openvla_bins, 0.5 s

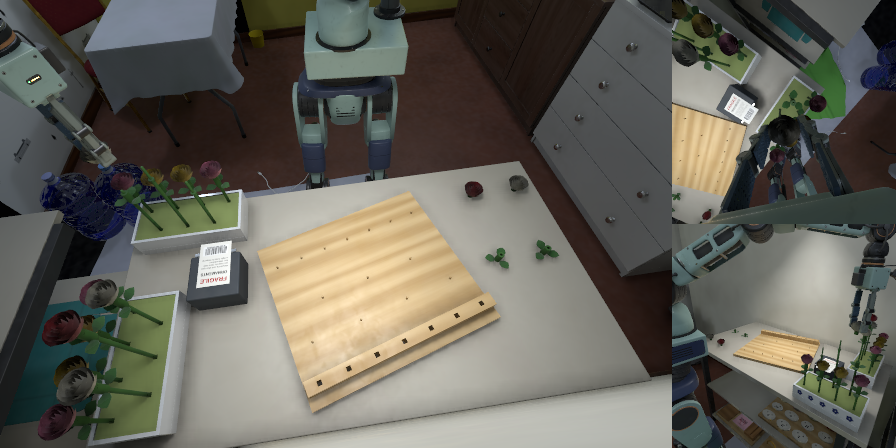R -443 -136 568, 5 53 85, -85 -43 32, 47. Base. Camera 1524, -5 -53 -85

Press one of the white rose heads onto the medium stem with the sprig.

108 136 148 128 128 128 79 128 128 128
